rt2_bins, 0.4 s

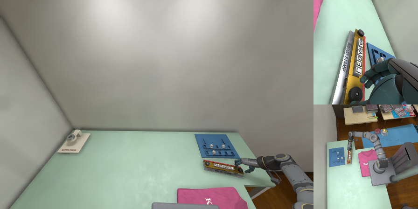R 372 -351 854, 0 0 -100, 61 80 0, 34, tips 13 16 104, 19 63 105, 5 63 105. Base. Camera 27 160 1576, 81 3 -58, 3 -100 0

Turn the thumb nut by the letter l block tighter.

0 128 127 122 128 128 128 148 128 128 128 128 128 128 128 128 128 128 128 128
